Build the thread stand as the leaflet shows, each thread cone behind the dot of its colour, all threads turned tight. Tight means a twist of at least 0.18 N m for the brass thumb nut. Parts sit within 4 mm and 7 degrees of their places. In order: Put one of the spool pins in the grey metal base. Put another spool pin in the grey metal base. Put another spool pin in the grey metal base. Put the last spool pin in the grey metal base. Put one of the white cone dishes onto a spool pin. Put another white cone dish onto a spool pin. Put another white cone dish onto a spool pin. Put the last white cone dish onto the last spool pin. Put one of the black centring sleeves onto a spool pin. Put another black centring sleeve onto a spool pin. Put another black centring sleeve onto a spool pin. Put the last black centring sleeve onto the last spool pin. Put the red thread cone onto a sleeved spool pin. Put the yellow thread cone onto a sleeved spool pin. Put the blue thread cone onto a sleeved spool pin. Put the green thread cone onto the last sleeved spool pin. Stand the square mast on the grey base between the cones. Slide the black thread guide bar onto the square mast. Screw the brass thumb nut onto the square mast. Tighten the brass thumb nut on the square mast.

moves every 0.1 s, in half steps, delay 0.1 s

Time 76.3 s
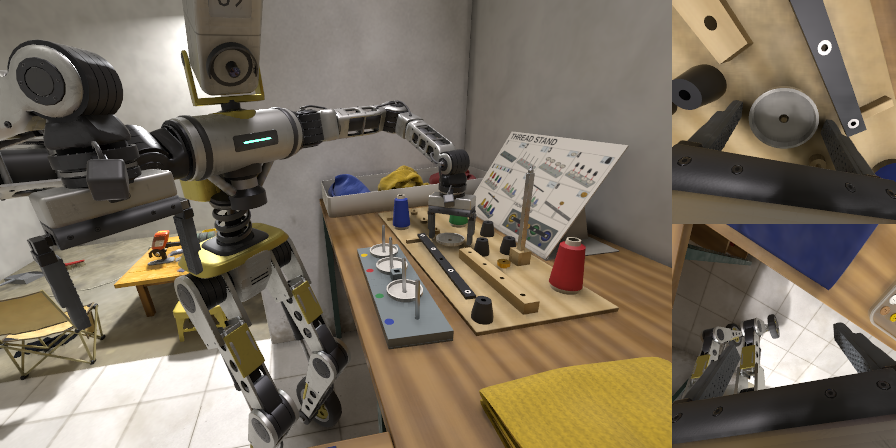C521 R443546325500600500439500421110e372507326 L572597452500600501420500560093e544514512

L500500500500500500460
L500500500500500500460
L500500500500500500460
L500500500500500500490
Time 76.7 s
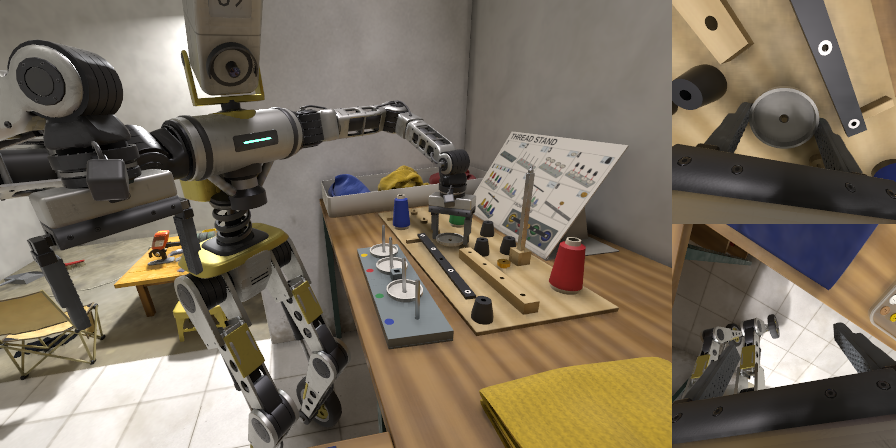C521 R443546325500600500439500421110e372507326 L572597452500600501420500560074e544514512

L500500500500500500490
L500500500500500500490
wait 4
L500472500
L498442496
L490424478
L479426456
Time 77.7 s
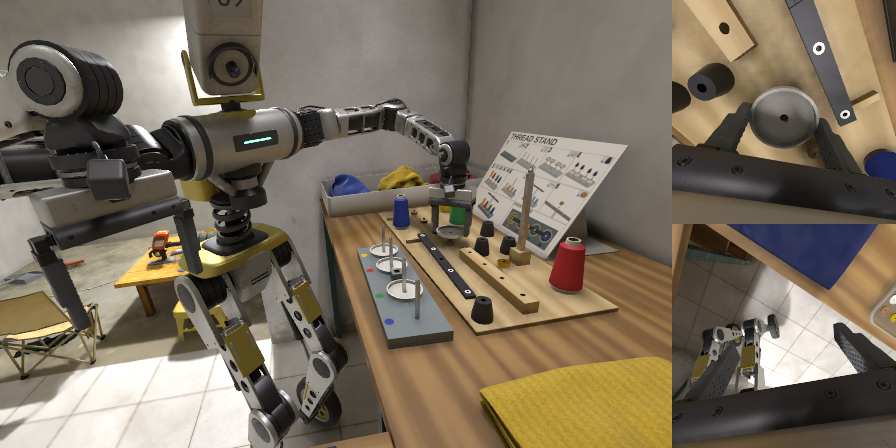C521 R443546325500600500439500421110e372507326 L571587450500600500420500560074e543512513

L469442432500502500500e518474460
L459460416e525472440
L455472407500502500500
L453476403499502502500
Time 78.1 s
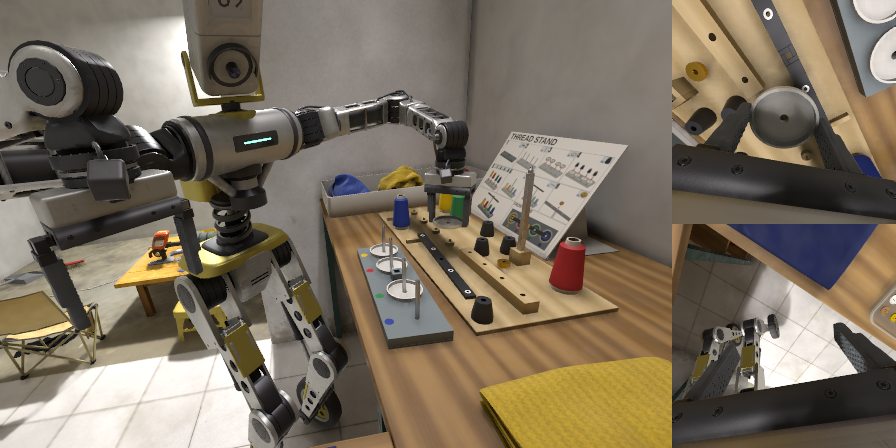C521 R443546325500600500439500421110e372507326 L563577433501600501421500561074e548507502

L453478403499502502500
L453478403
L453478403500502500500
L455478405e503482406
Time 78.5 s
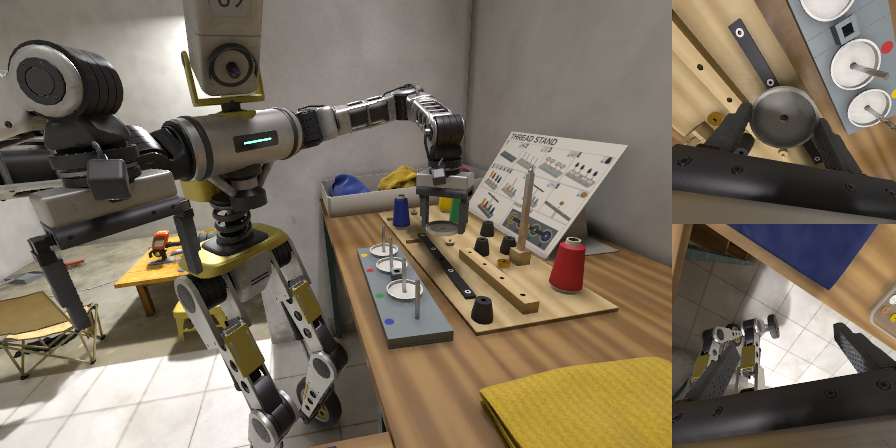C521 R443546325500600500439500421110e372507326 L553572413500600501422500562074e551504483

L455480405500502500500e496482405
L453484403e490488406
L453496403497502500500e485498403
L456510406497504500500
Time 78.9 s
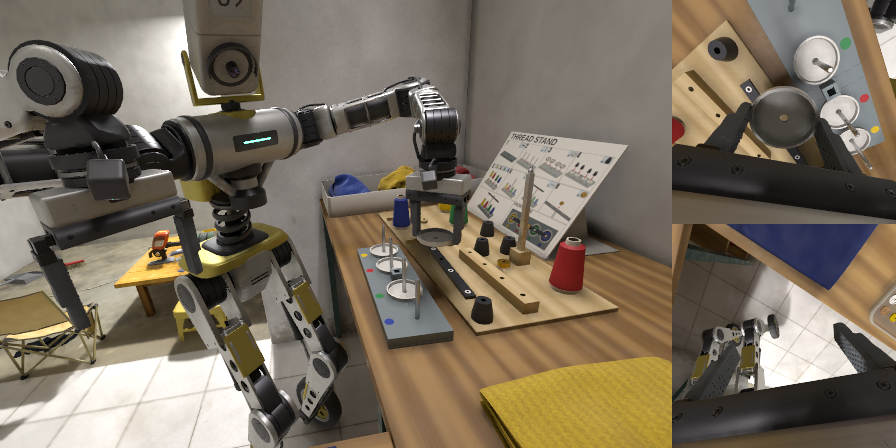C521 R443546325500600500439500421110e372507326 L543569392500600501422500563074e550501462

L464520422
L471520441
L485514469
hold
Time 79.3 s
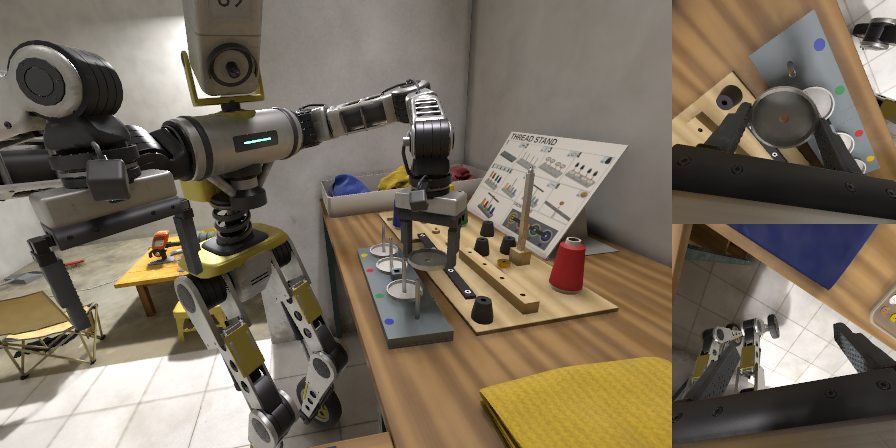C521 R443546325500600500439500421110e372507326 L537573379500600500423500564074e546504449

hold
hold
L487500484
L473500467
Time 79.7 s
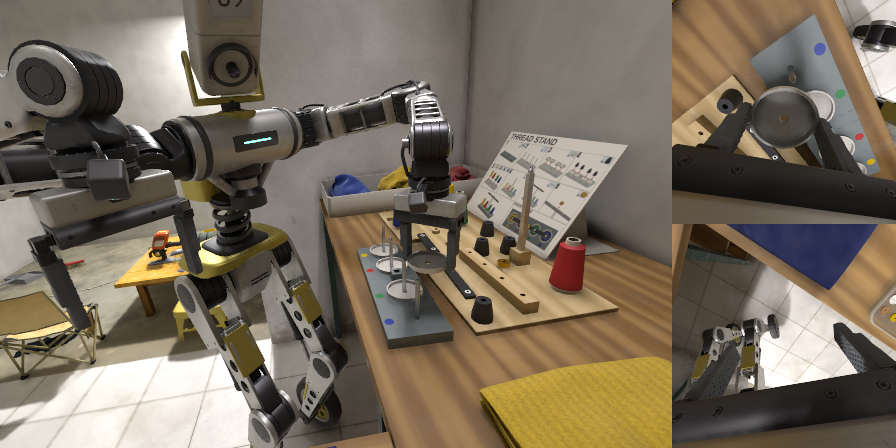C521 R443546325500600500439500421110e372507326 L536573378500600500423500564074e545504448

L467502462
L472504468
L484510481
L495514493
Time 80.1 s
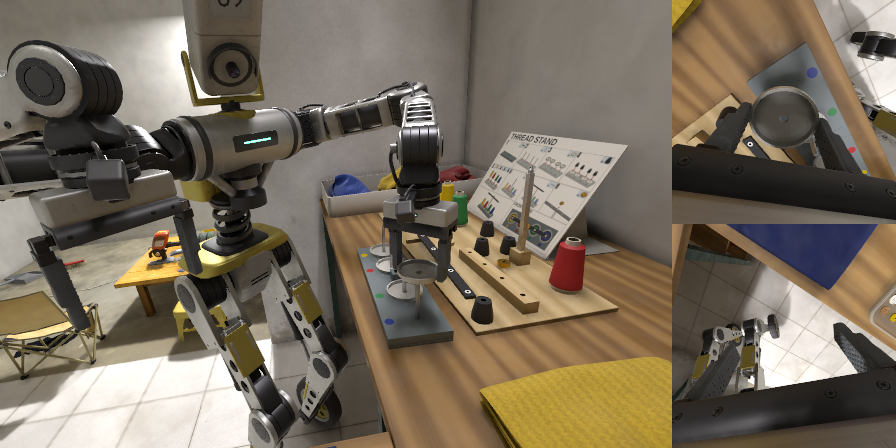C521 R443546325500600500439500421110e372507326 L530574371500600500423500564074e542505441

L500520500
L500524500
L500534500
L500546500
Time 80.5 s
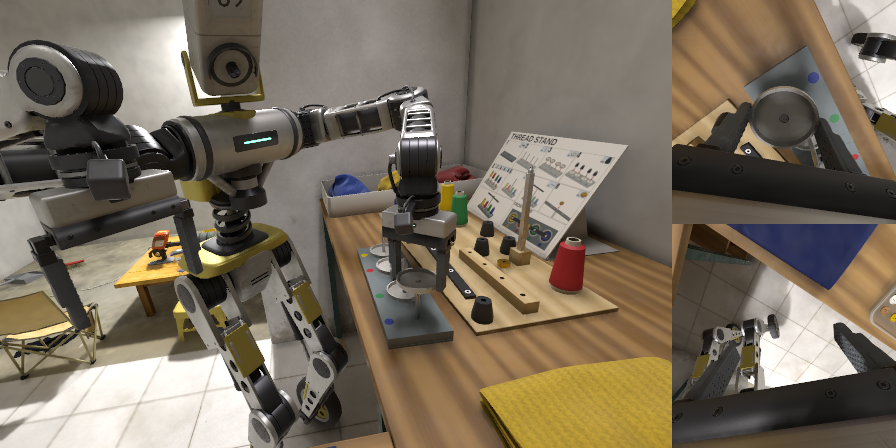C521 R443546325500600500439500421110e372507326 L530579371500600500423500564074e542508440

L500560500
L500568500
L500562500
L501550498
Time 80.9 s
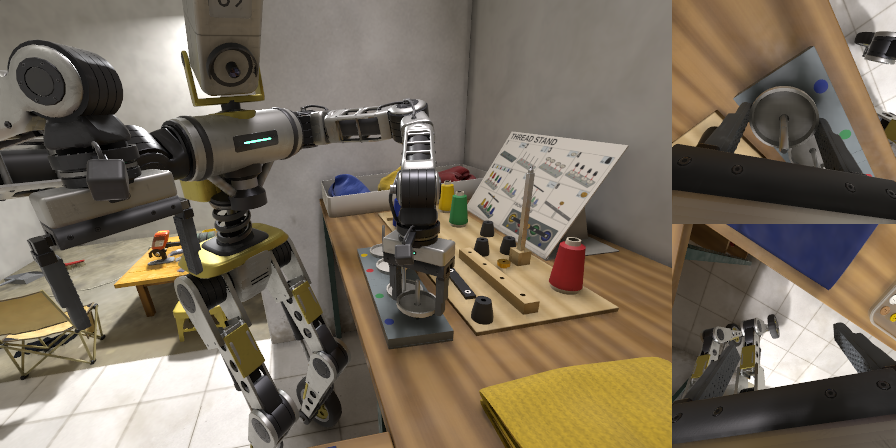C521 R443546325500600500439500421110e372507326 L530593371500600500423500564074e541516439

L500526500
L500508500
hold
hold
L500500500500500500513
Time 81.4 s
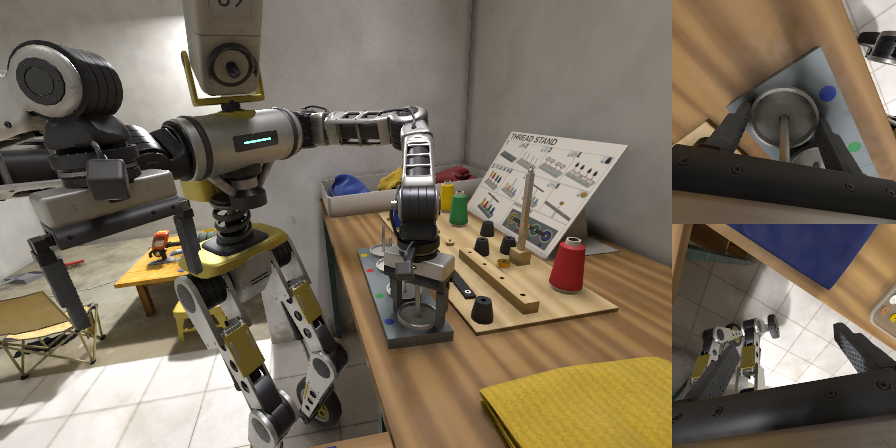C521 R443546325500600500439500421110e372507326 L530596371500600500423500564074e541518438

hold
hold
hold
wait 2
L500472500
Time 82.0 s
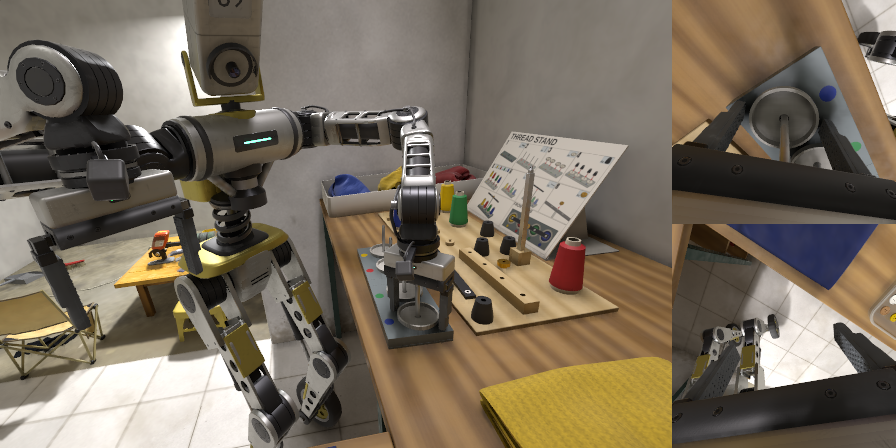C521 R443546325500600500439500421110e372507326 L530596371500600500423500564087e541518438

L502442501
L503420503
L507414511e507448516
L519418527e512448529
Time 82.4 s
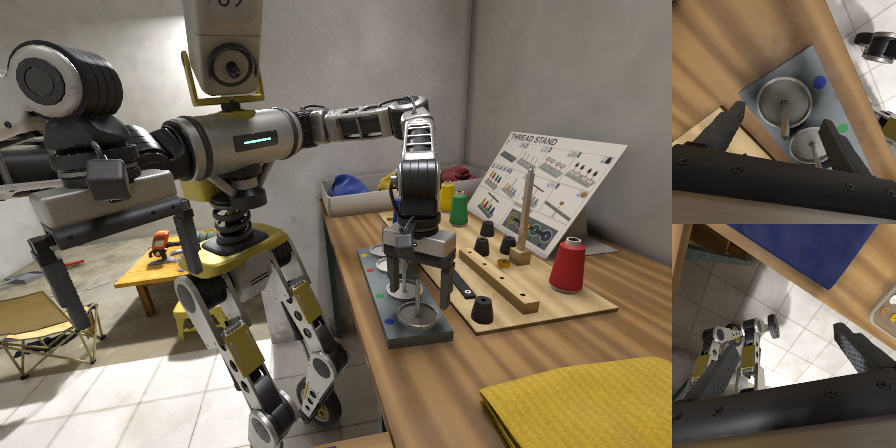C521 R443546325500600500439500421110e372507326 L531581372500600500423500564087e542509441

L535430545
L551458564502498501500
L561484577502498501471
L564504583
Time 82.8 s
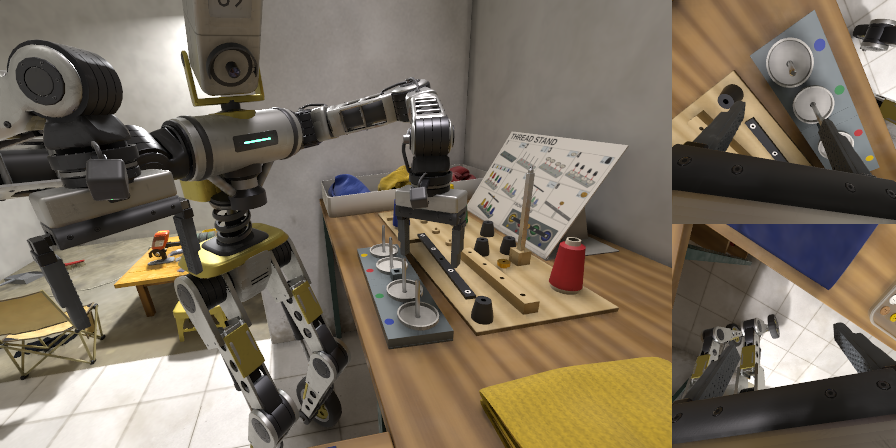C521 R443546325500600500439500421110e372507326 L541571385500600500423500563078e548503455

L565514584
L565518584500498500500
L565518584
L565516584e505504575
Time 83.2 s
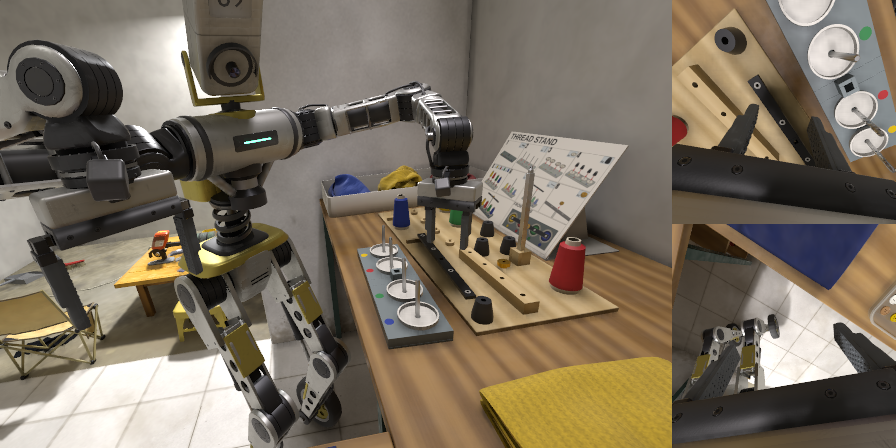C521 R443546325500600500439500421110e372507326 L555574403499600500422500563058e552505473

L567516582
L565516581501498498500
L565518584
L565518584
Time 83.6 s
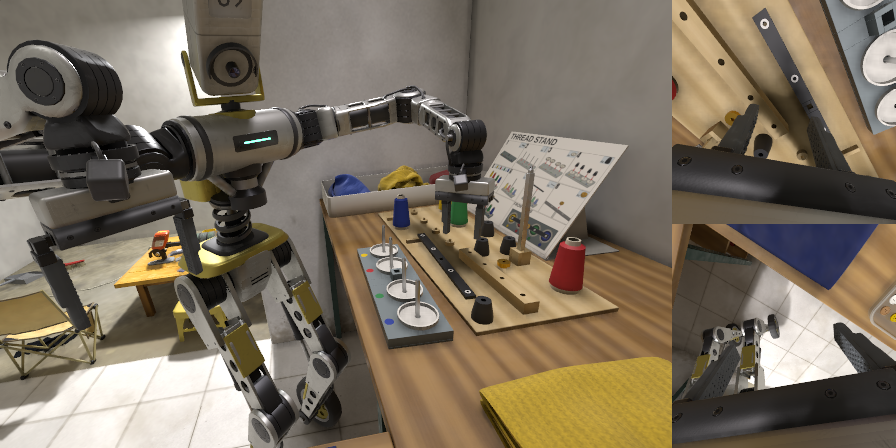C521 R443546325500600500439500421110e372507326 L569578420500600500422500562058e551507489

L565516584500498500500
L564516583
L567516582
L567518582e490506533
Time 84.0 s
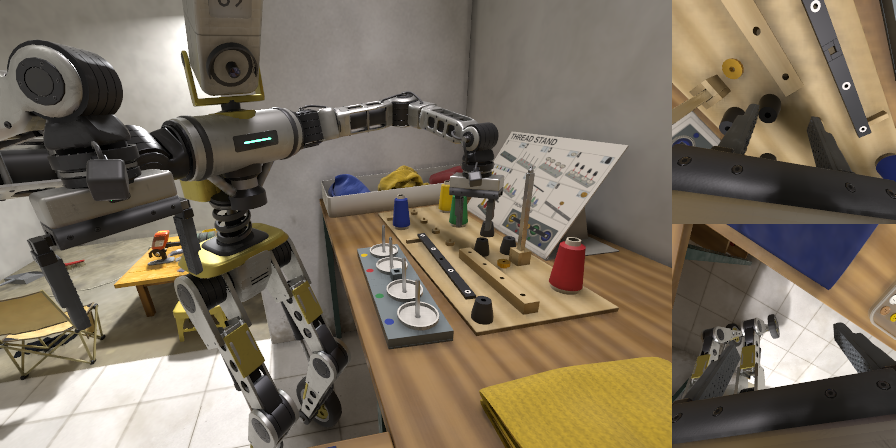C521 R443546325500600500439500421110e372507326 L583582438500600500421500562058e549510500

L565516581501498498500
L564516583
L562516581
L554514569500498500500
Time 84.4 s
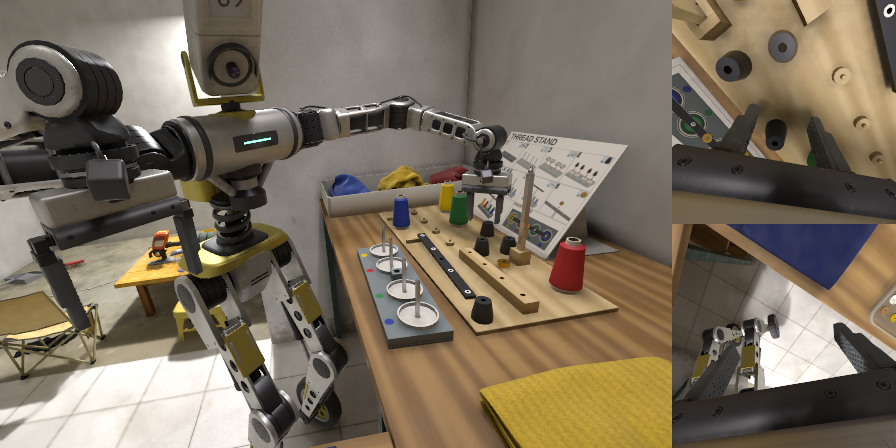C521 R443546325500600500439500421110e372507326 L597585456500600500421500561058e547512505

L541510553
L522506529
L508502509
hold
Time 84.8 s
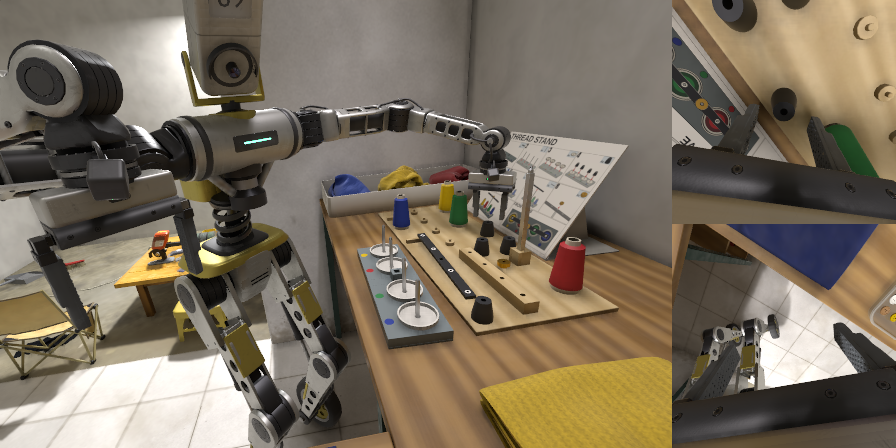C521 R443546325500600500439500421110e372507326 L603586463500600500420500560058e547514506

hold
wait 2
L498526499
L498550499
L500552500
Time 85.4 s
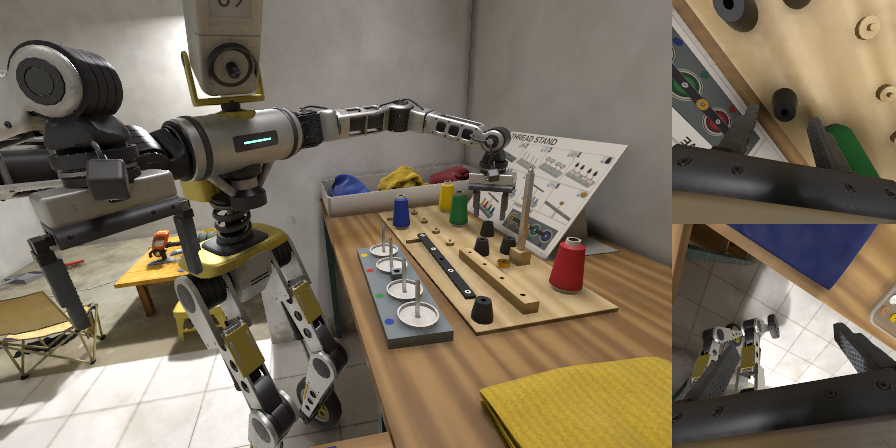C521 R443546325500600500439500421110e372507326 L602590463500600500420500560058e548515505

L500536500
L498520499
hold
hold
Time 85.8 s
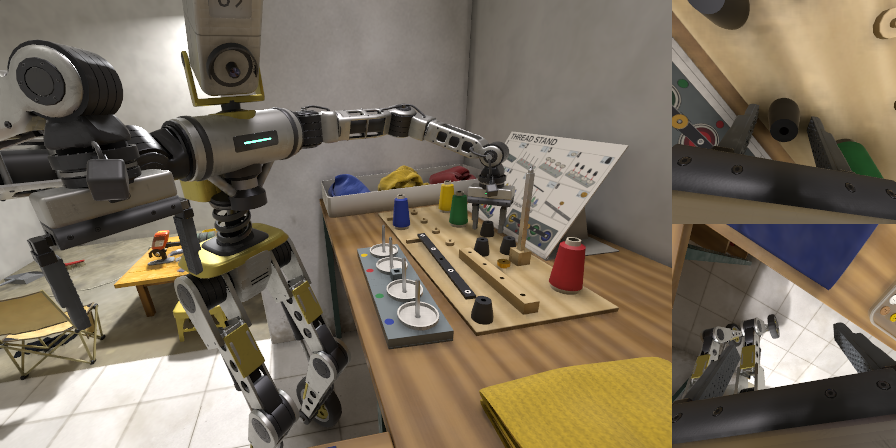C521 R443546325500600500439500421110e372507326 L602597463500600500420500560058e548517503

L500498500500500500460
L502498501500500500460
L502500501500500500460
L500500500500500500490
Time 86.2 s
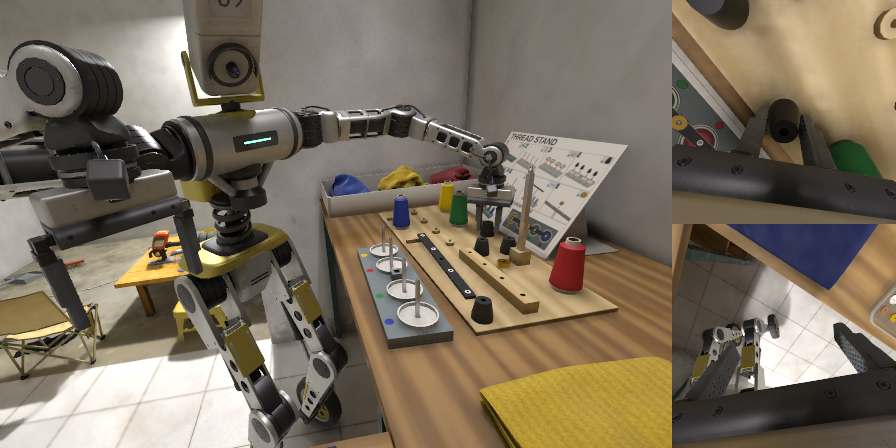C521 R443546325500600500439500421110e372507326 L603597463500600500420500560035e548517503

L498500499500500500490
L500500500500500500490
hold
L500500500
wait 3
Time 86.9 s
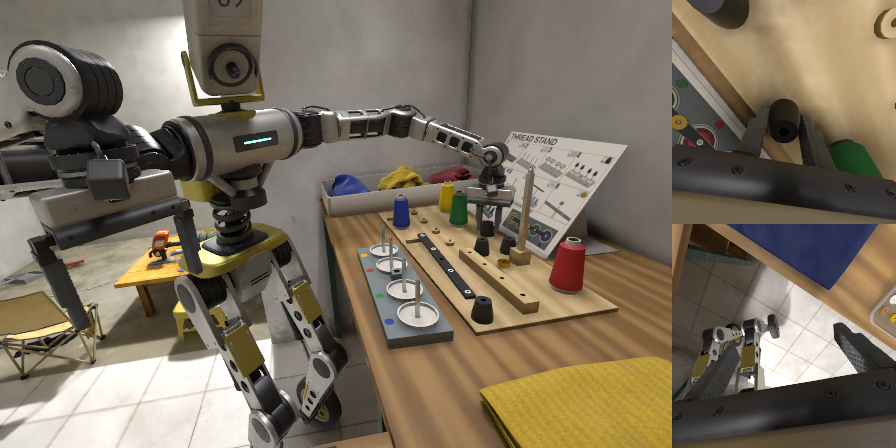C521 R443546325500600500439500421110e372507326 L603597463500600500420500560035e548517503

L498476499
L491450498
L474434494e487470528
L451436490e485472537
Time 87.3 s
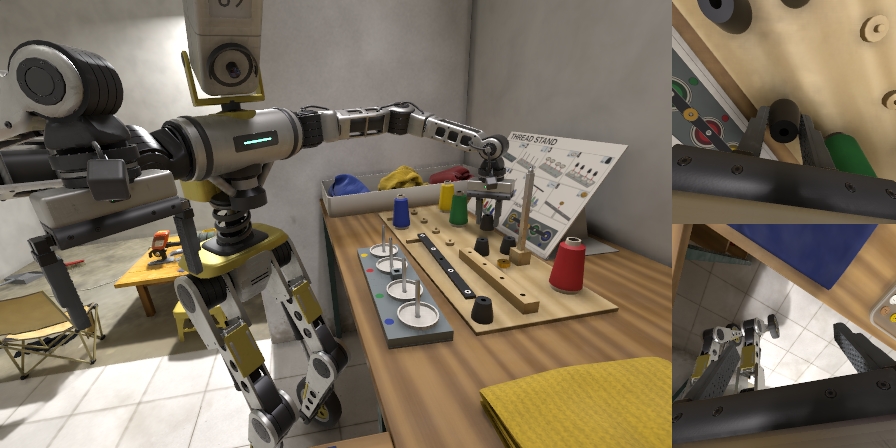C521 R443546325500600500439500421110e372507326 L600588462500600500420500560035e547514507

L428452484502502501500e478482544
L412468478e477490543
L404480477499502502500e478496539
L403482476499502502500e479498534
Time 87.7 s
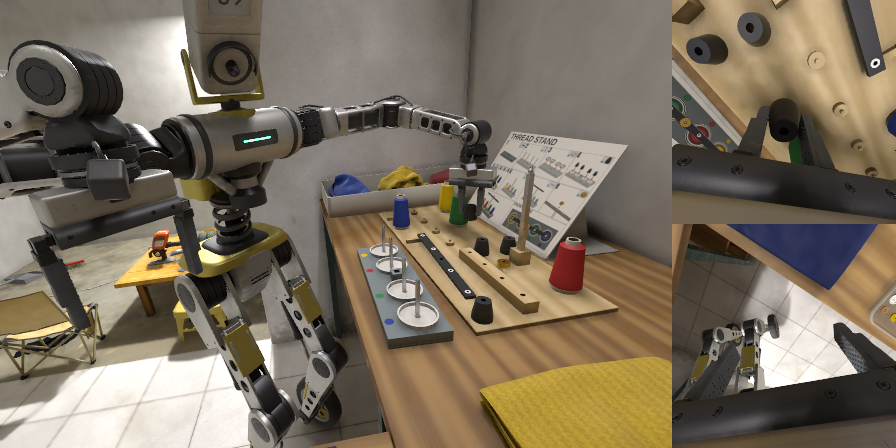C521 R443546325500600500439500421110e372507326 L582580458500600500421500561034e542511516

L403484476e484500526
L403484476502502501500e489498517
L403482476
L400482476500502503500
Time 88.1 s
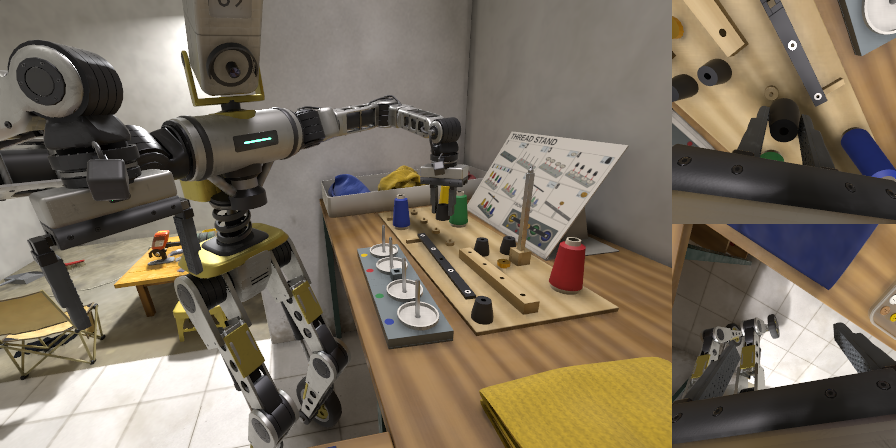C521 R443546325500600500439500421110e372507326 L562576453501600501422500562034e539511521

L401484474499502502500
L403484476499502502500
L403482476
L407482477502502501500
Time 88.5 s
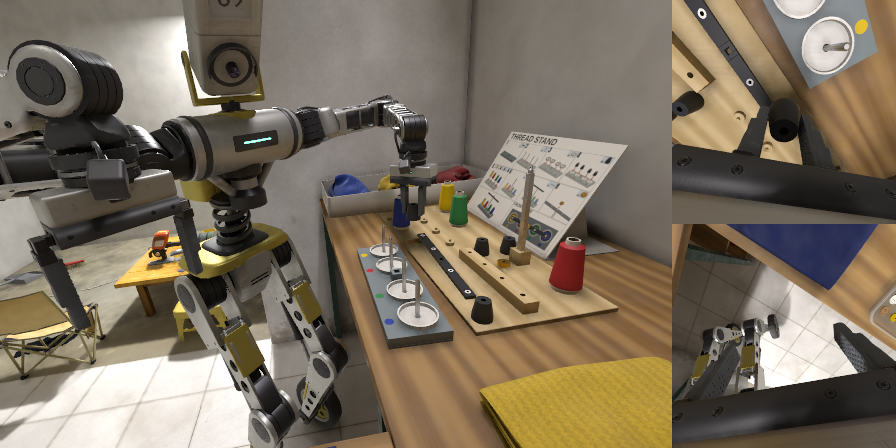C521 R443546325500600500439500421110e372507326 L540572448500600500423500563034e540510520

L422486481502502501500
L439490485499502502500e512484473
L468496491499502502500
L490498497
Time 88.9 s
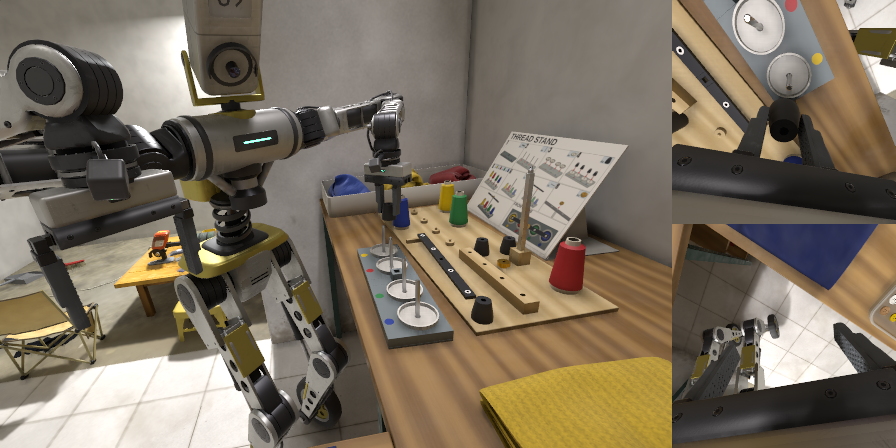C521 R443546325500600500439500421110e372507326 L527570445500600500424500564034e542507515

hold
L500500500
L498500499
L489500483
L480502468
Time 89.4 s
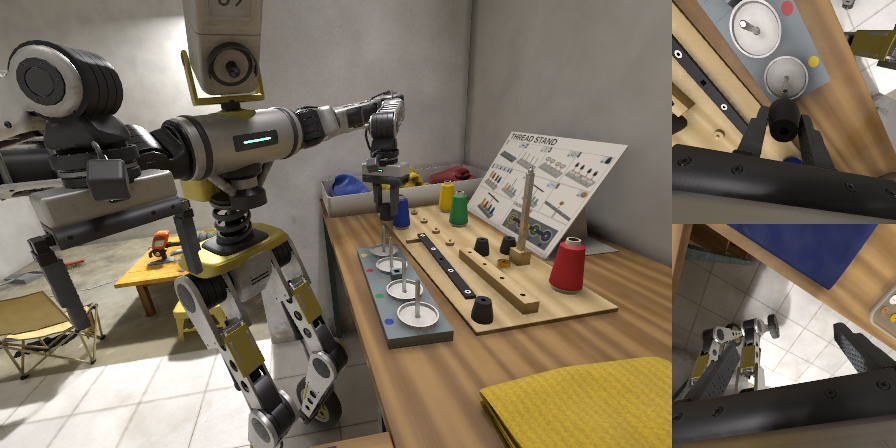C521 R443546326500600500439500421110e372507326 L526570444500600500424500564034e543507513

L485508472
L493512486
L497518497
L499522502
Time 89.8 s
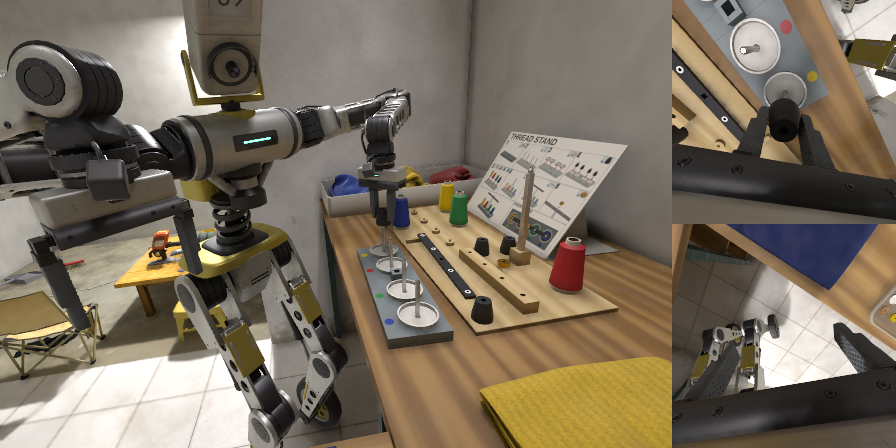C521 R443546325500600500439500421110e372507326 L524573440500600500424499565034e546506507

L499532504
L498544506
L499558504
L500566503
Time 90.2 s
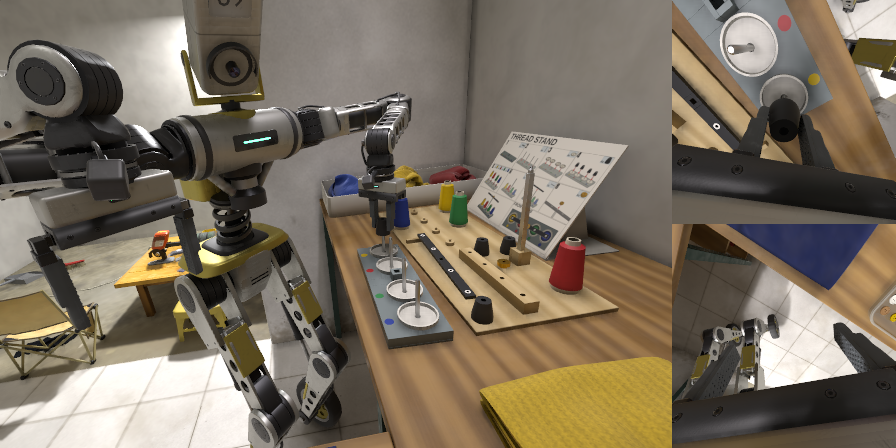C521 R443546325500600500439500421110e372507326 L524582441500600500424499564034e547510507

L500562500e507516488
L500548500
L500526500
hold
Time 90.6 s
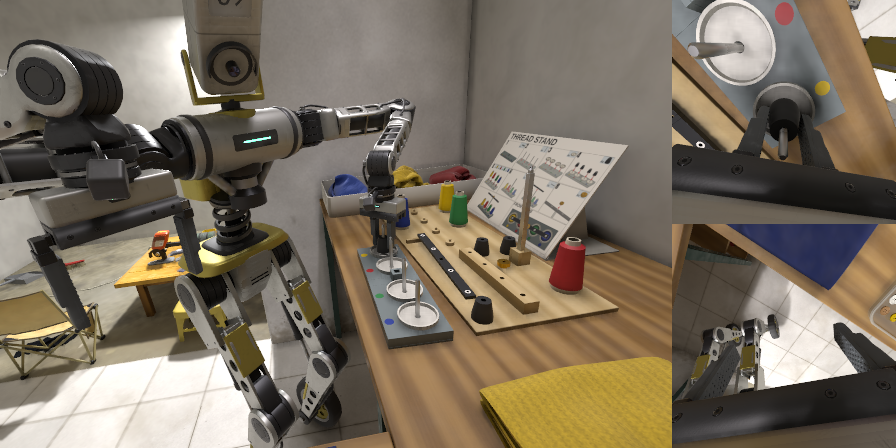C521 R443546325500600500439500421110e372507326 L524592441500600500424500565034e548513504

hold
hold
L500502500500500500516
hold
hold
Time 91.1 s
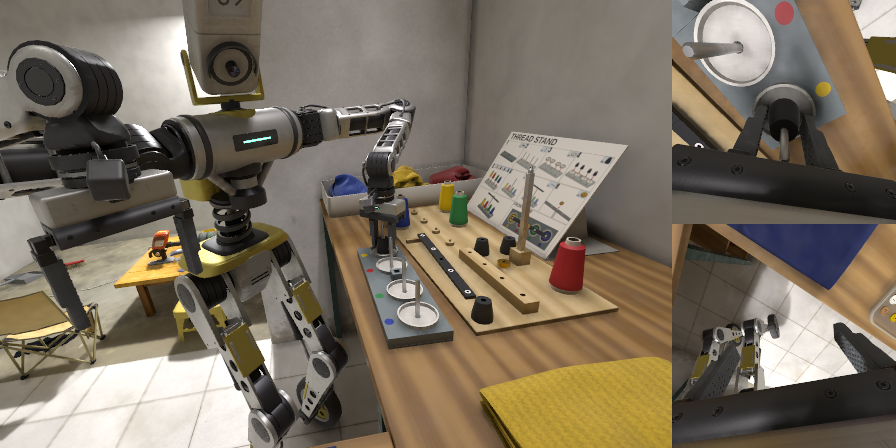C521 R443546325500600500439500421110e372507326 L524592441500600500424500564050e548514504

hold
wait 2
L501470498
L503440500
L506418500
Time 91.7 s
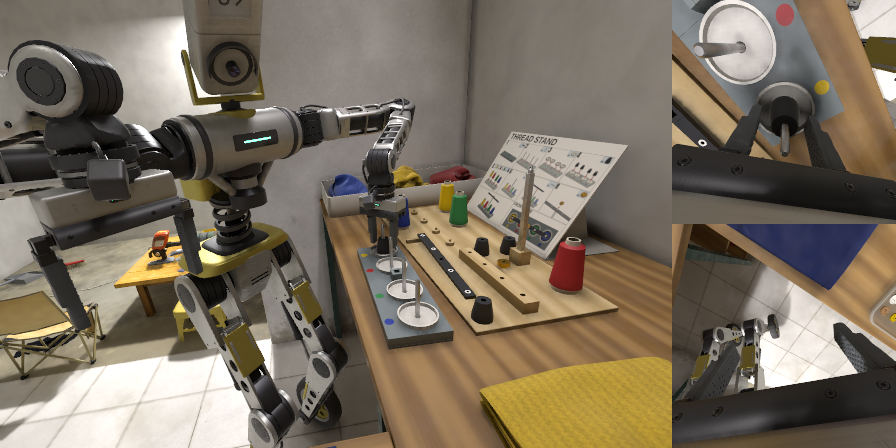C521 R443546325500600500439500421110e372507326 L524586441500600500424500565050e547511506

L514414499
L542432496500498500500
L575458495
L596490492502498501500
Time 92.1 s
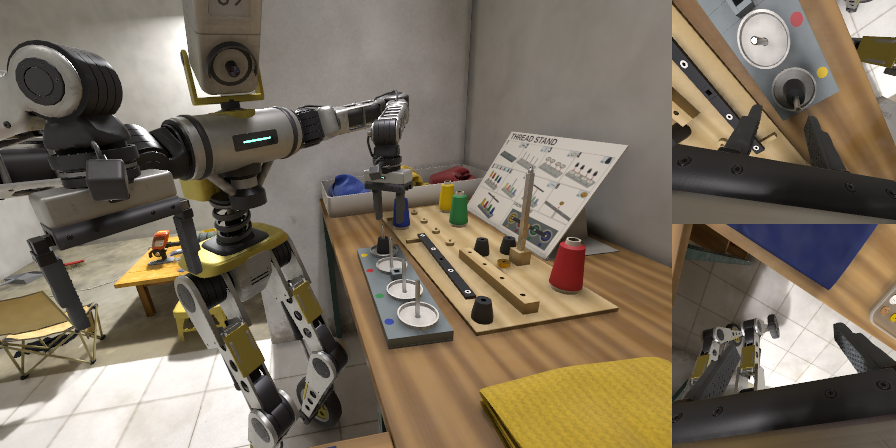C521 R443546325500600500439500421110e372507326 L533572440500600500423500564050e545507510

L603518490502498501508e504502493
L604532491500498500500e506502487
L606532492498496499500
L606532492
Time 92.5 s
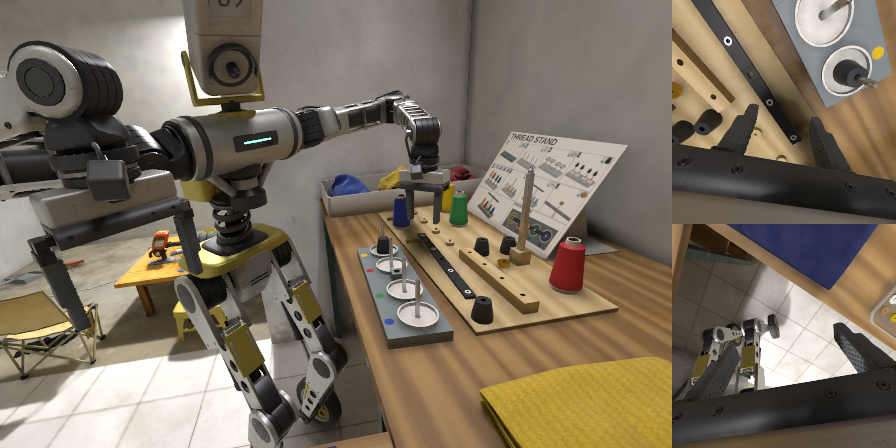C521 R443546325500600500439500421110e372507326 L555577438499600500422499562058e546508508

L606534490501498498500
L606534490501498498500
L604534491500498497500
L587528492498498499500
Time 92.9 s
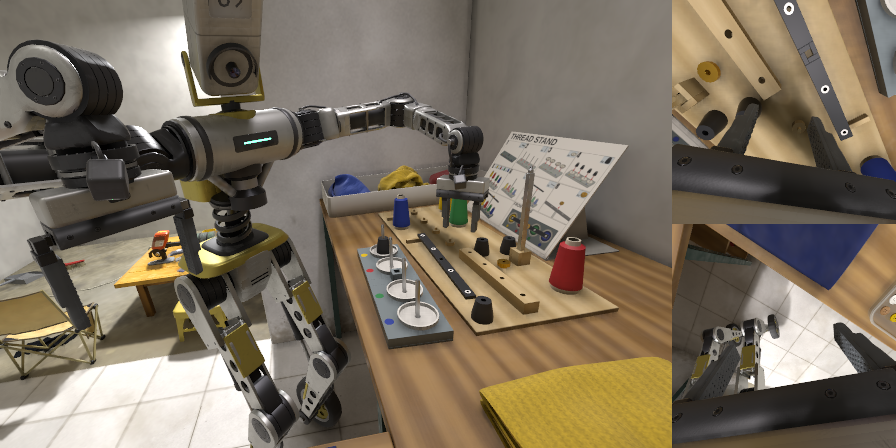C521 R443546325500600500439500421110e372507326 L577584436499600500421499561058e549511500

L568522494
L538512495
L513506498
hold
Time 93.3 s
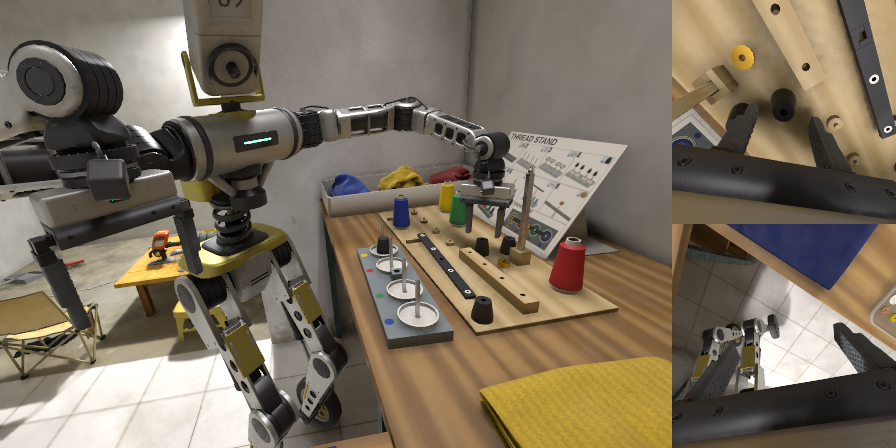C521 R443546325500600500439500421110e372507326 L587586435499600500420499561058e551513494

hold
hold
L502526501501498498500
L502550501
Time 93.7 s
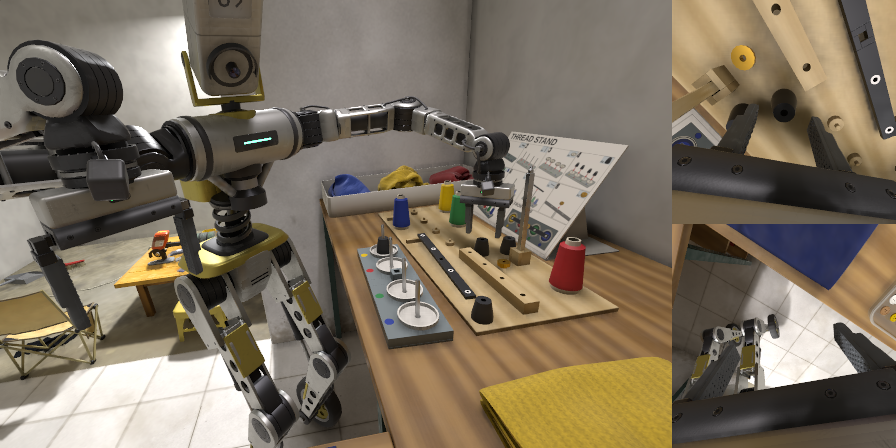C521 R443546325500600500439500421110e372507326 L587588435500600500420500560058e551513494

L499552502e503514490
L500536500
L500518500
hold
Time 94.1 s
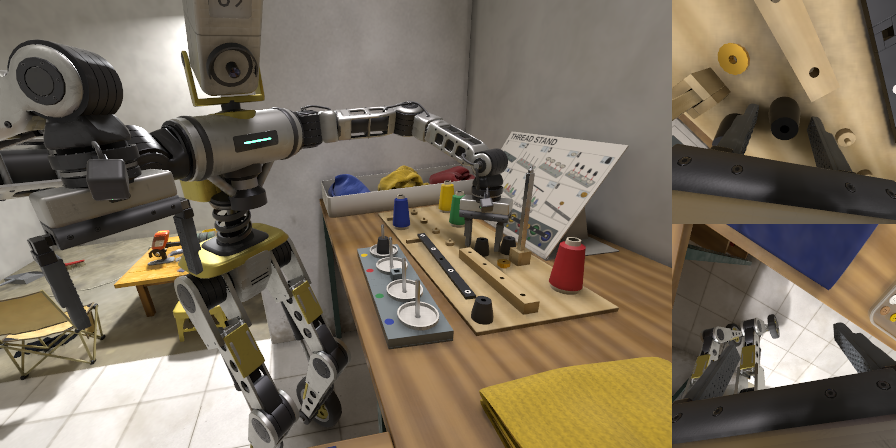C521 R443546325500600500439500421110e372507326 L587597435500600501420499560058e551516492

L500500500
L500500500500500500460
L500500500500500500460
L500500500500500500460
L500500500500500500490
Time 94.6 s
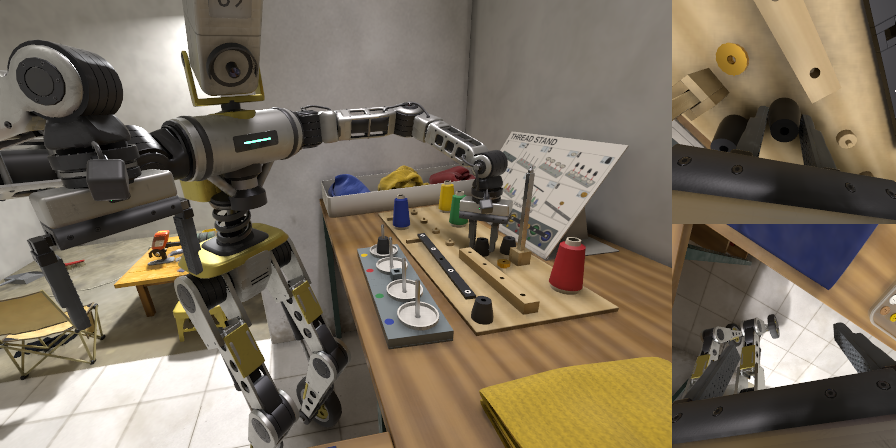C521 R443546325500600500439500421110e372507326 L587597435500600501420500560035e551516492

L500500500500500500490
L500500500500500500490
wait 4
L497474500
L491446498
L470430493
L447432489500502500500
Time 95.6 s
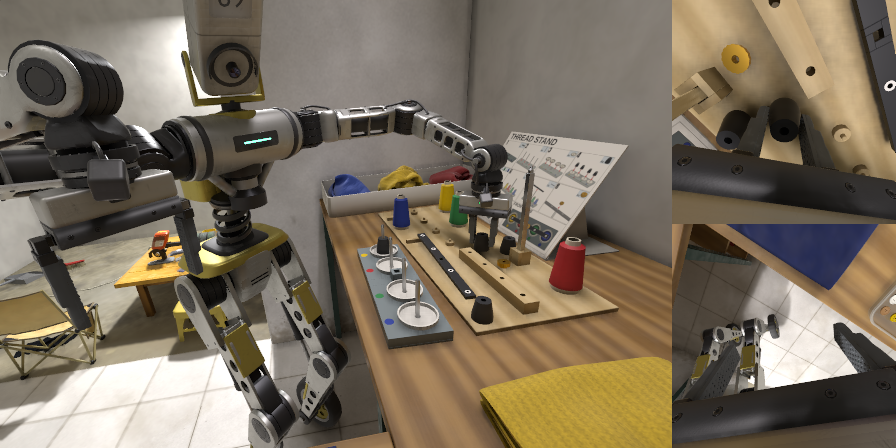C521 R443546325500600500439500421110e372507326 L585589435500600500420500560035e550512495

L424448485
L408464482500502500500
L400474479499504502500e496484507
L397476479e497484503
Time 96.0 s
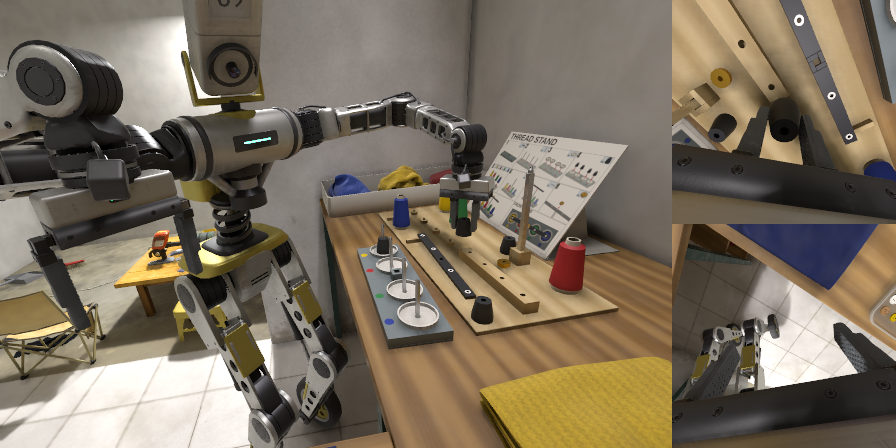C521 R443546325500600500439500421110e372507326 L568579432501600500421501561035e549508500

L397478479502502501500e501486493
L397478479502502501500e503488484
L399476477499504502500e504484477
L402478480499504502500e505484473
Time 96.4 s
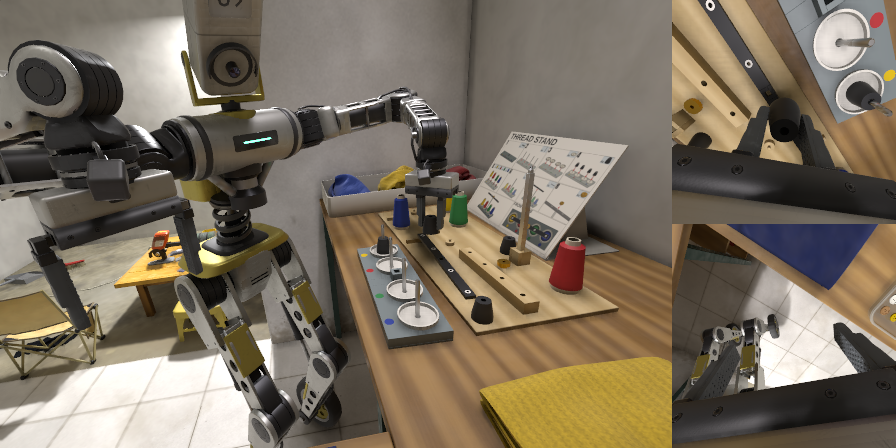C521 R443546325500600500439500421110e372507326 L546574427500600500422500563035e549505497

L416480484e505486470
L437486488502502501500e505490473
L465492492e503492481
hold
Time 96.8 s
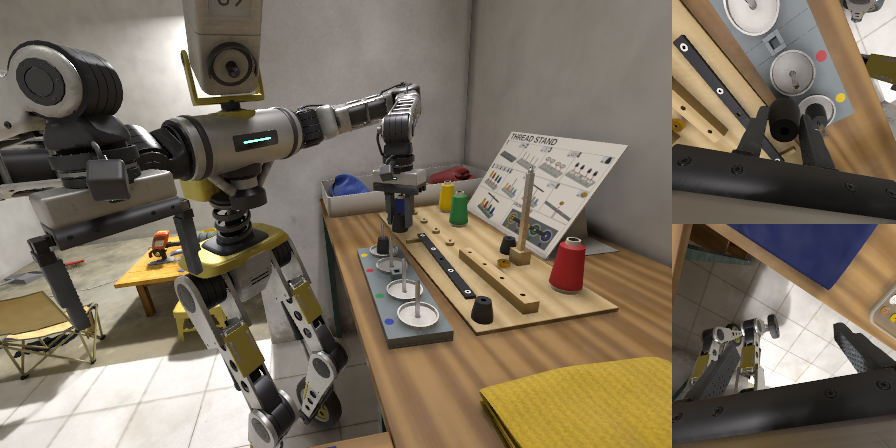C521 R443546325500600500439500421110e372507326 L530570424500600500424500565035e550502491

hold
hold
L486502486
L476502472
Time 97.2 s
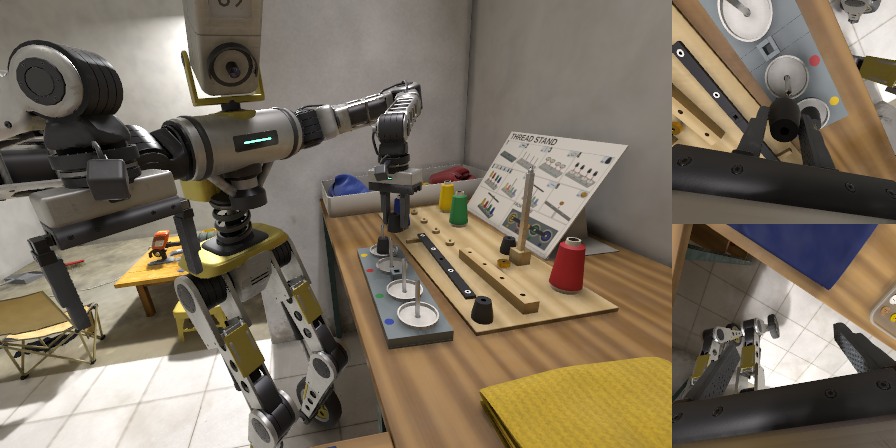C521 R443546325500600500439500421110e372507326 L529570424500600500424500564035e550502490

L482508477
L494514492
L498518499
L500520500
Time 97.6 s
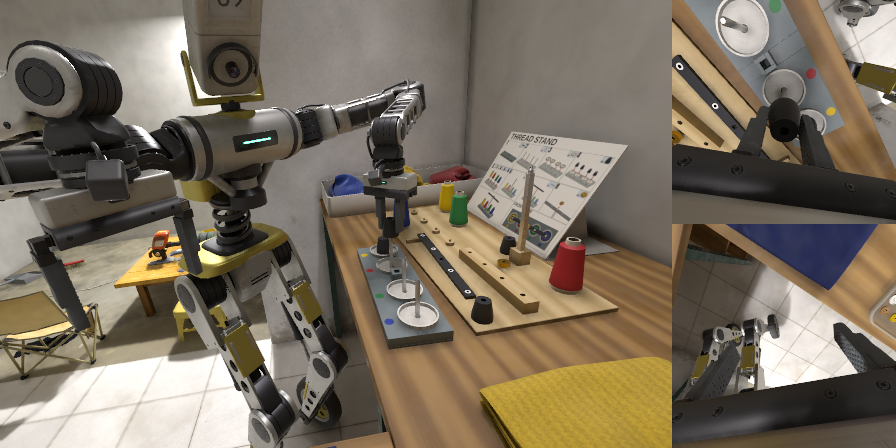C521 R443546325500600500439500421110e372507326 L526572420500600500424500565035e551503485

L500530500
L500544500
L500560500
L500568500e505528491
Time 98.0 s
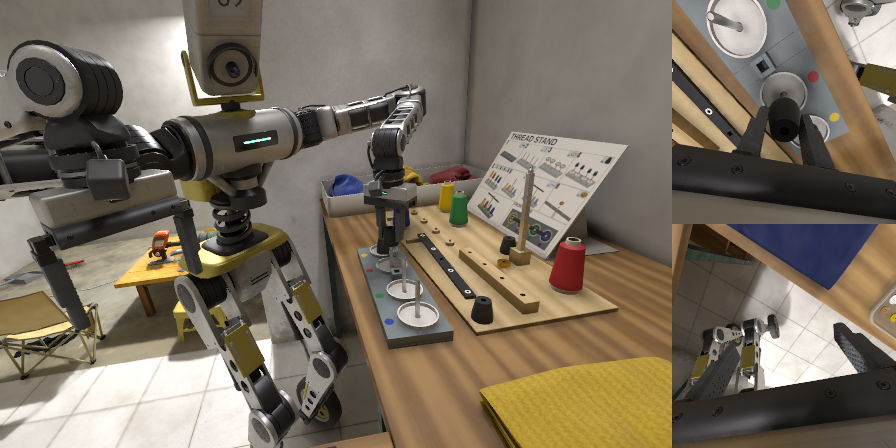C521 R443546325500600500439500421110e372507326 L526580420500600500424500565035e552508484

L500562500e503526490
L500548500e502520488
L500526500
hold
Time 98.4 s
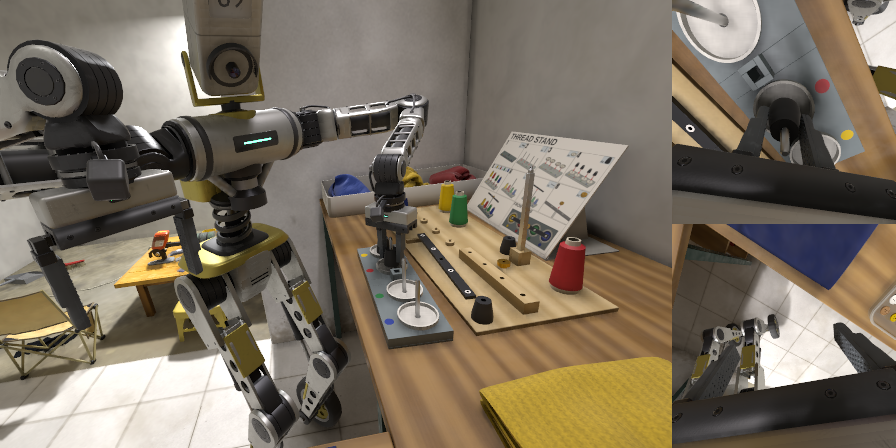C521 R443546325500600500439500421110e372507326 L526592420500600501424500565035e552512481

L500500500
hold
L500500500500500500515
hold
